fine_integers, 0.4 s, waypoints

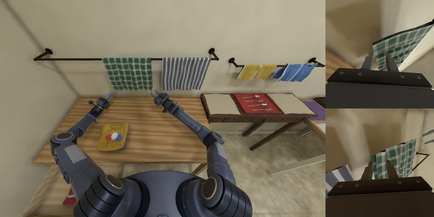R 711 69 1031, 77 64 0, -64 77 5, 34. L 709 407 1019, 78 -55 31, -43 -11 89, 34. Base. Head 0 49. Camera 52 2 1597, 66 0 -75, 0 -100 0
71121,6908,103119,-5064,15189,5797,3400,70865,40712,101867,12761,4021,11183,3407,0,0,0,2,8512

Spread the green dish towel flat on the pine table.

74244,9413,103326,-5067,15185,5801,3400,75072,39159,101929,12753,4011,11173,3406,24,-11,-1,-19,8506
